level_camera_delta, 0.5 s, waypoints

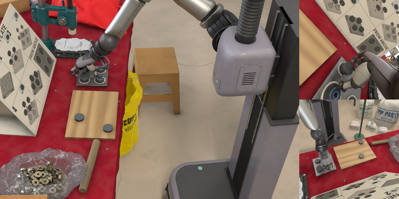R -197 1300 1452, 0 100 -1, -100 0 5, 27, tips 13 12 91, 13 67 91, 5 36 61, -8 34 54. Base. Camera 1322, 3 70 72, 100 -4 0

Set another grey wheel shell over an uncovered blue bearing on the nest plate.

R499479494500500500499t499500500i500500500m500500500r500500501
